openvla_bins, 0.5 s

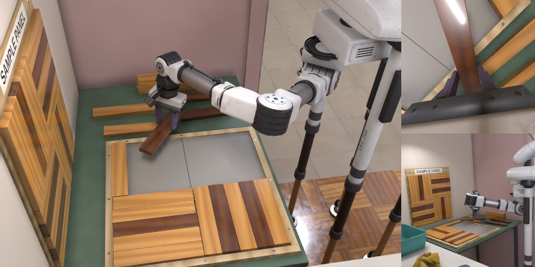R -112 -35 1404, -9 75 65, -92 -32 24, 44. Base. Camera 977, 0 -75 -67

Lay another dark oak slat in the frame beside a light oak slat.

91 168 81 135 70 86 82 128 128 128
